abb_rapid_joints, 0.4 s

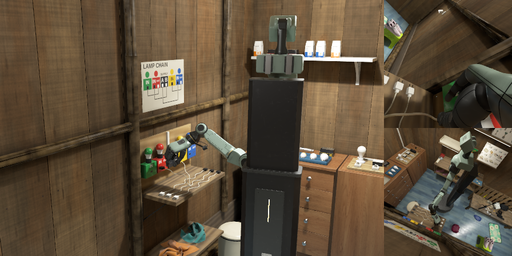R joints -71 16 101 40 -80 -70, 137 596 157, 4 41 -91, -77 59 23, 14, tips 20 33 149, 20 80 150, 8 52 89, -13 49 80. Torso joints 736. Base. Camera -1783 -185 843, 92 32 -22, 32 -95 0
MoveAbsJ [-70.6,16.1,101.4,40.3,-80.0,-70.0], vmax, fine, tool0;
g_MoveTo 14.2;
Set_thumb [20.0,32.7,148.6];
Set_index [20.5,79.8,150.4];
Set_middle [7.8,52.2,89.3];
Set_ring [-13.2,48.8,79.7];
Set_torso [735.8];
Set_base [0.0,0.0,0.0];

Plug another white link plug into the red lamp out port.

MoveAbsJ [-71.1,14.5,101.5,39.4,-78.4,-53.7], vmax, fine, tool0;
g_MoveTo 14.0;
Set_thumb [19.9,32.8,148.6];
Set_index [19.9,78.8,150.3];
Set_middle [7.7,52.3,89.6];
Set_ring [-13.3,48.8,79.8];
